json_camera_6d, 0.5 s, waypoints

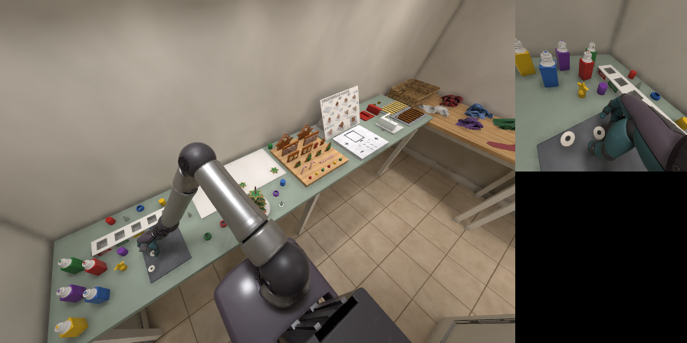R -478 359 800, -11 87 47, -96 -22 19, 31, tips 16 15 125, 15 78 125, 6 43 74, -10 40 66, -22 39 59. Base. Camera 889, 0 -65 -76
{"arm": {"position": [-0.478, 0.359, 0.800], "rotation": [-0.268, 0.431, -0.862, -0.957, -0.221, 0.187], "gripper": 0.031, "thumb": [0.016, 0.015, 0.125], "index": [0.015, 0.078, 0.125], "middle": [0.006, 0.043, 0.074], "ring": [-0.010, 0.040, 0.066], "little": [-0.022, 0.039, 0.059]}, "base": [0.000, 0.000, 0.000]}

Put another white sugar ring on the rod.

{"arm": {"position": [-0.478, 0.370, 0.823], "rotation": [-0.272, 0.432, -0.860, -0.956, -0.220, 0.192], "gripper": 0.017, "thumb": [0.015, 0.023, 0.124], "index": [0.016, 0.070, 0.125], "middle": [0.006, 0.043, 0.074], "ring": [-0.010, 0.040, 0.065], "little": [-0.021, 0.039, 0.059]}, "base": [0.000, 0.000, 0.000]}
